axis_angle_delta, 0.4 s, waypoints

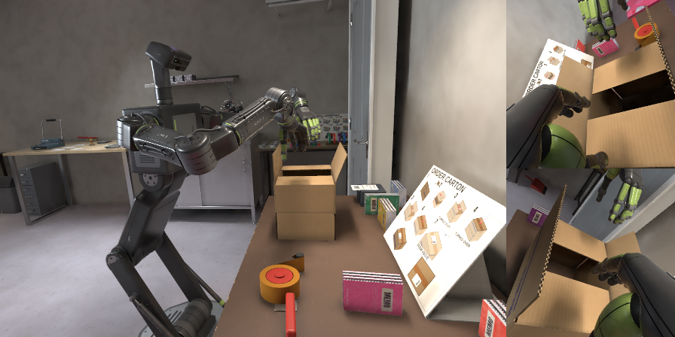R 503 3 328, 1 10 -99, 17 98 10, 96, tips 15 -12 123, 21 106 124, 4 106 125, -12 107 122, -28 104 102. L 507 284 339, 5 -9 -99, -51 86 -10, 68, tips 15 -22 124, 21 -104 125, 4 -106 125, -12 -106 122, -28 -105 102. Base. Camera 721 -1008 528, -33 92 -23, 95 32 -7

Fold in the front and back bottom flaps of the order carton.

right position: -7.0 2.6 2.1; rotation: -0.35 0.01 0.94 3.1; thumb: 0.0 0.0 0.0; index: 0.0 0.0 0.0; middle: 0.0 -0.1 0.0; ring: 0.0 -0.2 0.0; little: 0.1 -0.1 0.0
left position: 8.4 -3.4 0.7; rotation: 0.02 0.02 1.00 15.5; gripper: 5.7; thumb: 0.0 -1.0 0.0; index: 0.0 -0.2 -0.1; middle: 0.0 0.0 0.0; ring: 0.0 0.0 0.0; little: 0.0 0.0 0.0
base: 0.0 0.0 0.0
